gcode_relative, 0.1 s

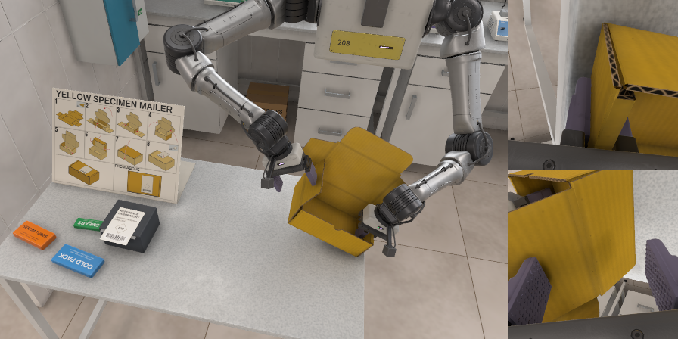R 493 -139 1013, 0 47 -88, -2 -88 -47, 87. L 500 67 845, 0 -40 -92, -1 -92 40, 9. Base. Camera 1250 -115 1758, -72 -13 -69, -20 98 2

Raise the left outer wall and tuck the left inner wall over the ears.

T1 G91 G1 X-0.1 Y8.3 Z-13.3 A0.7 B-0.1 C0.0 S87.5
T2 G91 G1 X0.0 Y-0.2 Z0.1 A1.1 B0.0 C0.0 S0.0
